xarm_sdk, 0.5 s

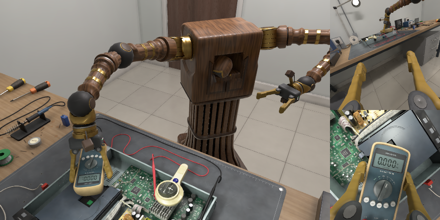R 590 -623 74, 42 -5 -91, -11 -99 0, 89. L 388 72 75, 30 -95 -7, -95 -30 2, 100. Camera 1121 -504 644, -80 16 -58, 22 97 -3
right.set_servo_cartesian([589.9, -622.7, 73.8, 179.9, -24.7, -6.1])
right.set_gripper_position(753)
left.set_servo_cartesian([388.3, 72.0, 75.0, 163.6, -85.8, -56.3])
left.set_gripper_position(850)

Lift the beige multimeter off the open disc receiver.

right.set_servo_cartesian([590.3, -622.7, 96.6, 180.1, -24.6, -6.5])
right.set_gripper_position(673)
left.set_servo_cartesian([388.4, 71.8, 74.9, 163.9, -85.8, -56.5])
